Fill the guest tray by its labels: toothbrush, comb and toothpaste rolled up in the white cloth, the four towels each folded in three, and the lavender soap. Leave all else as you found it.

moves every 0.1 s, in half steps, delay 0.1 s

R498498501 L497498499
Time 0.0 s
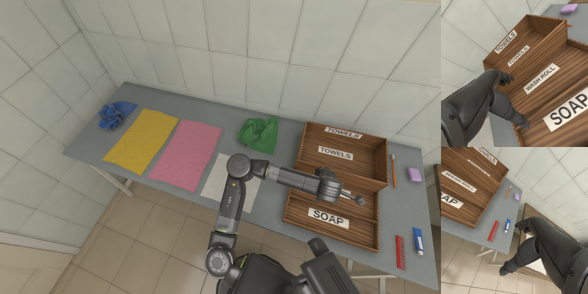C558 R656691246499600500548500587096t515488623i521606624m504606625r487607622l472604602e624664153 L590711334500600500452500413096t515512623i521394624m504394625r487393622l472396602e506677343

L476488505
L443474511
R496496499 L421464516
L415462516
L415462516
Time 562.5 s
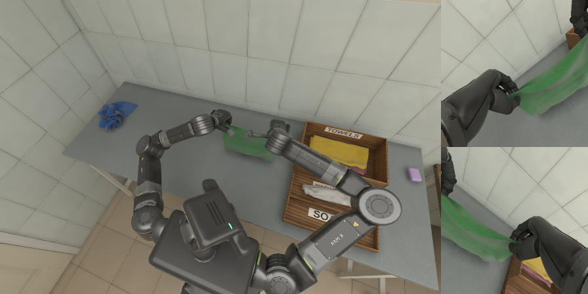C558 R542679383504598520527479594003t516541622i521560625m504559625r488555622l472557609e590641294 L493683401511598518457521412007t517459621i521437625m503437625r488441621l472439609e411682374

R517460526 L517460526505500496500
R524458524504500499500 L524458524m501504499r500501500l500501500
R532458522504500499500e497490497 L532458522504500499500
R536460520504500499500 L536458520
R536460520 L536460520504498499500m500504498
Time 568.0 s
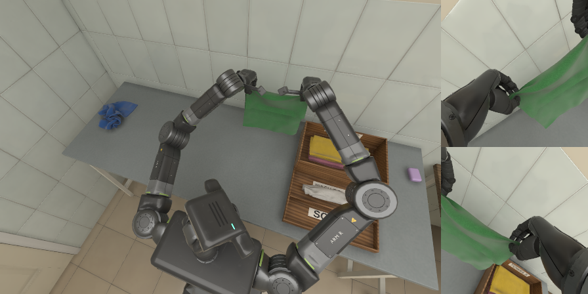C558 R571648401507596528526471592003t516541622i521560625m504559625r488555622l472557609e593637294 L523652419514596525458529414007t516459621i521438625m504437625r488442621l472440609e447660369

B496456500
B496450500
B496444499
B496441500
B496439500
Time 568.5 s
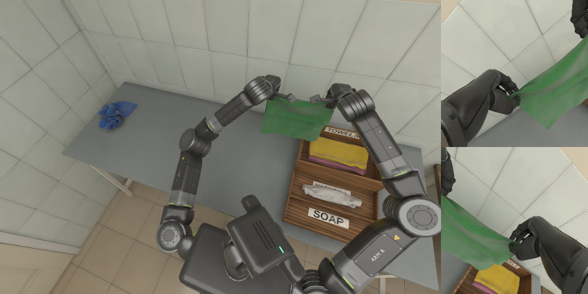C558 R596648389507596528526471592003t516541622i521560625m504559625r488555622l472557609e618637282 L548652407514596525458529414007t516459621i521438625m504437625r488442621l472440609e472660357

R499498498 B495438500
B495439500
B496441500
B496444499
B496450499
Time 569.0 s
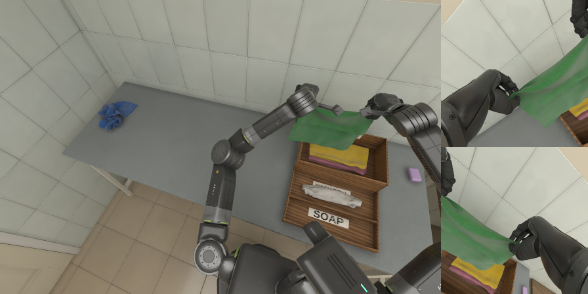C558 R627648374506596528526471592003t516541622i521560625m504559625r488555622l472557609e647637268 L579652393514596525458529414007t516459621i521438625m504437625r488442621l472440609e502660343

B497455500
B498463500
B498471500
B498480500
B499489500
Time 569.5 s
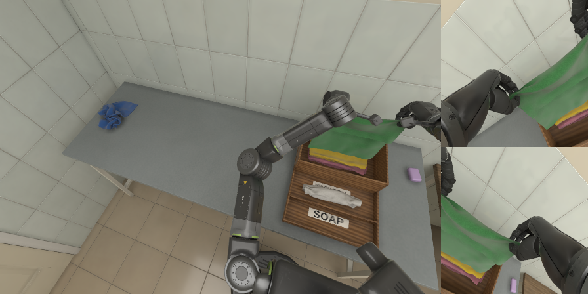C558 R645648366506596528526471592003t516541622i521560625m504559625r488555622l472557609e662637261 L597652384514596525457529414007t516459621i521438625m504437625r488442621l472440609e517660336

hold
hold
hold
hold
hold
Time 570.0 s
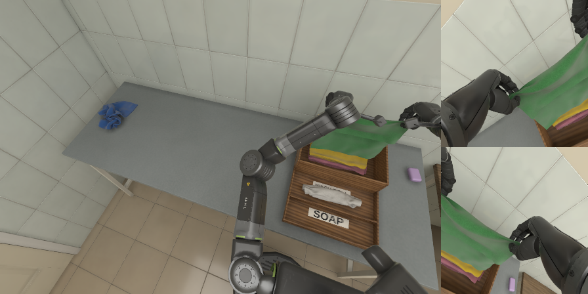C558 R646648365507596528526471592003t516541622i521560625m504559625r488555622l472557609e665637260 L598652384514596525458529414007t516459621i521438625m504437625r488442621l472440609e519660335

hold
hold
hold
hold
hold
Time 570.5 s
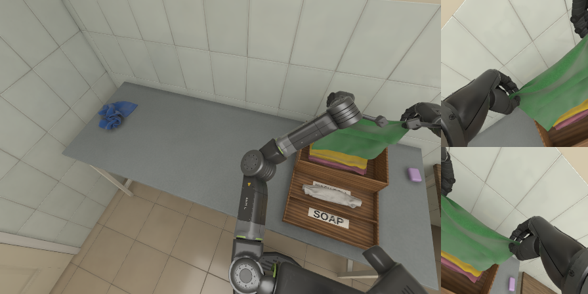C558 R647648365507596528526471592003t516541622i521560625m504559625r488555622l472557609e665637260 L599652383514596525457529414007t516459621i521438625m504437625r488442621l472440609e520660335

hold
hold
hold
hold
hold
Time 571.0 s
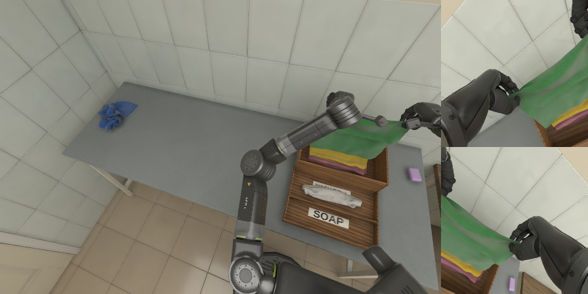C558 R647648365507596528526471592003t516541622i521560625m504559625r488555622l472557609e665637260 L599652383514596525457529414007t516459621i521438625m504437625r488442621l472440609e520660335

hold
R499500498 L499500498
R501512497 L503512503
R504528499498500501500 L507528508498500501500
R506536500 L509536510
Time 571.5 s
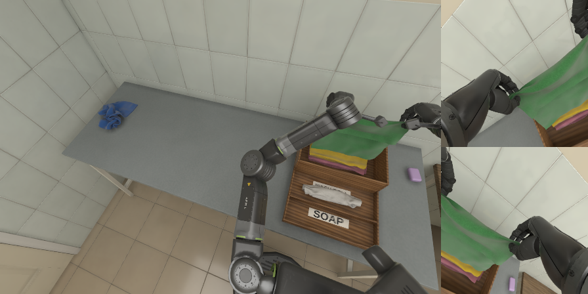C558 R647650365507596528526471592003t516541622i521560625m504559625r488555622l472557609e666639259 L599654384514596525457529414007t516459621i521438625m504437625r488442621l472440609e520662335

R506536500498500501500 L510536512496500501500
R506534500498500501500 L509534510
R504534499496500501500 L509534510498500501500
R504536499 L507536510
R504534499498500501500 L507534510498498501500
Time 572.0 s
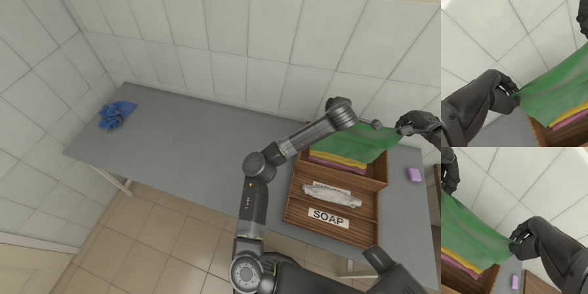C558 R649660365506597525526474593003t516541622i521560625m504559625r488555622l472557609e669643259 L602664387513597522457526413007t516459621i521438625m504437625r488442621l472440609e522666335

R504528499 L504528505
R499518498e504506499 L500520500
R497514499e501500497 L497514499
R495514497 L496514499
R497514499 L496514499
